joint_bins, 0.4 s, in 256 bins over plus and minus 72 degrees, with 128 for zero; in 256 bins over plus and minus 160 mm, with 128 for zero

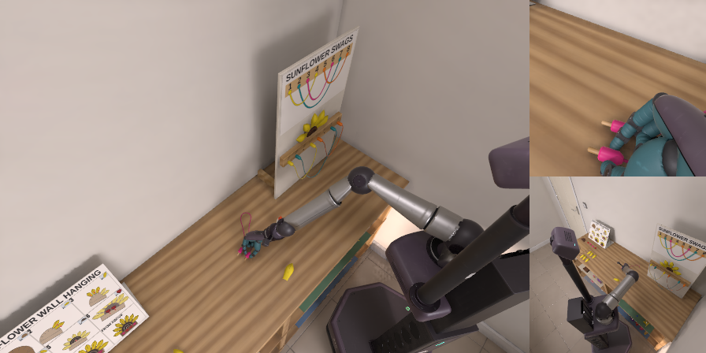R joints -40 90 42 62 51 -10 -62, 324 649 814, -35 34 -88, 70 72 0, 5, tips 16 32 123, 16 60 125, 6 45 64, -10 42 57, -21 41 52. Torso joints 802. Base. Camera -259 686 2096, 61 -12 -79, -20 -98 -1

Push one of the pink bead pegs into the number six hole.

127 117 123 135 138 129 127 4 128 126 129 128 128 128 128 128 130 128 128 129 128 128 129 128 128 128 128
